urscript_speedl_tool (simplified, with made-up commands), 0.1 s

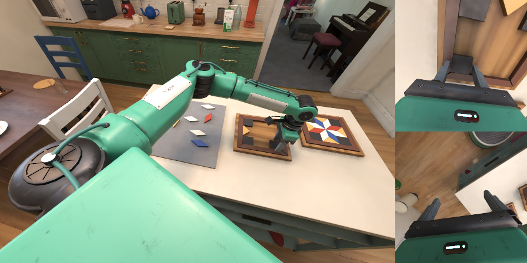R 609 270 -37, 0 100 0, -79 0 61, 110. L 357 540 389, -1 100 0, 22 0 98, 55. Base. Head 38 49. Camera 578, 0 76 65, 100 0 0

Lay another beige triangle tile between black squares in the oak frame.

right: speedl(in_tool([0.000, 0.000, 0.000, 0.00, 0.00, 0.00]), a=5)
right: rq_move(0)
left: speedl(in_tool([0.054, -0.010, -0.073, 0.00, 0.00, 0.00]), a=5)
left: rq_move(153)
set_base([0.000, 0.000, 0.00])
set_head([0.00, 0.00])
